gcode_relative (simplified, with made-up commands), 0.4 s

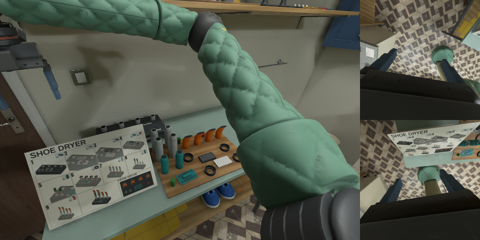R 630 51 495, 0 0 -100, -3 -100 0, 93. L 528 694 540, 0 0 -100, 0 -100 0, 110. Base. Head -35 33. Camera 133 -44 662, 68 -49 -54, -58 -81 1

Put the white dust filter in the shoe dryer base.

T1 G91 G1 X-23.3 Y-94.4 Z-46.3 A0.1 B-0.2 C-12.3 S68.5
T2 G91 G1 X-0.4 Y-1.2 Z0.8
